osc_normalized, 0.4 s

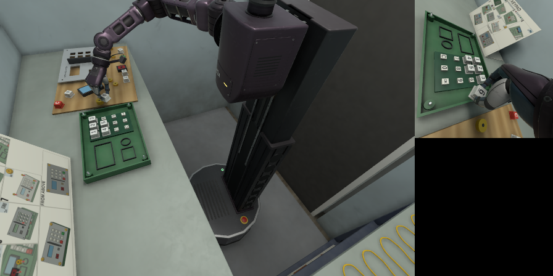R 510 -283 953, 0 0 -100, 63 78 0, 12, tips 13 22 104, 13 54 105, 6 38 53, -8 35 47, -18 35 43. Base. Camera 348 465 1501, -25 -59 -77, -95 31 7

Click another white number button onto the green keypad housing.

[0.093, 0.199, -0.006, 0.004, 0.004, 0.696, 1.00, 0.000, 0.000, 0.000, 0.000, 0.000, 0.000, 0.000, 0.000, 0.000, 0.000, 0.000, 0.000, 0.000, 0.000, 0.000, 0.000, 0.000, 0.000]
